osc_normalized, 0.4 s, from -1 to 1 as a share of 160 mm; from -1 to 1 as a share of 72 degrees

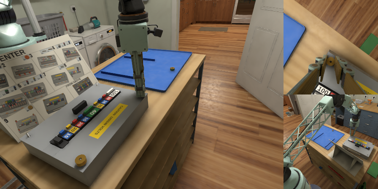R 1003 -38 982, 0 0 -100, 47 -88 0, 24. Base. Camera 1305 -487 1312, -46 69 -55, 86 51 -9

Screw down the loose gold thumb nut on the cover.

[-0.002, 0.000, -0.002, -0.001, 0.000, -0.187, 1.00, 0.000, 0.000, 0.000]
